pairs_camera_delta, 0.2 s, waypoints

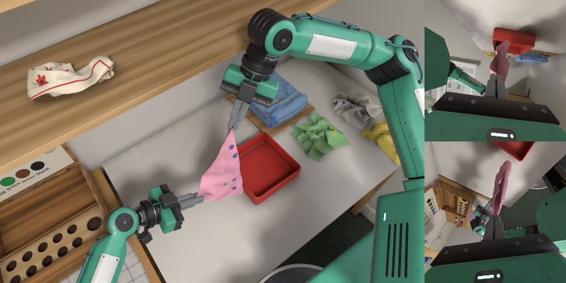R 50 -42 666, -29 79 53, 93 38 -5, 2. L -37 150 785, 84 -18 52, -48 -70 54, 2. Base. Camera 938, -7 -58 -81

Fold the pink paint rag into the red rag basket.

R: position x=+0 y=+0 z=+0 grip=-2 | L: grip=-2 | base forward=+0 left=+0 turn_left=+0.0
